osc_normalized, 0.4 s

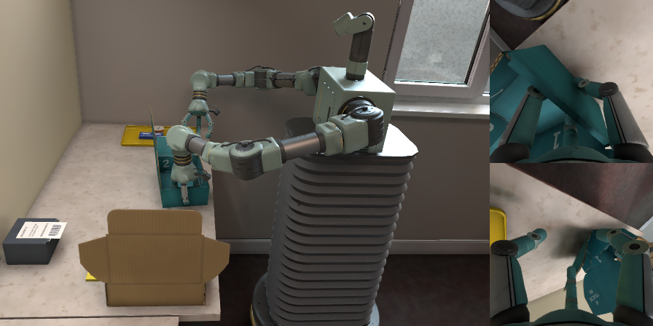R 528 -325 874, 4 55 -84, 6 83 55, 86, tips 0 -51 147, 44 25 147, -44 26 147. L 562 66 809, -9 -6 -99, 3 100 -6, 4, tips 0 11 146, 3 -8 142, -7 -7 142. Base. Camera 547 1366 1627, -12 -88 -46, -99 9 8

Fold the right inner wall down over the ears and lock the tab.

[0.166, 0.014, -0.035, -0.035, 0.001, 0.111, -0.20, 0.000, 0.000, 0.000, 0.000, 0.000, 0.000, 0.000, 0.000, 0.000, -0.002, -0.001, 0.001, 0.000, 0.000, 0.000, 0.53, 0.000, 0.000, 0.000, 0.007, 0.007, 0.000, 0.000, 0.000, 0.000, 0.000, 0.000, 0.000]
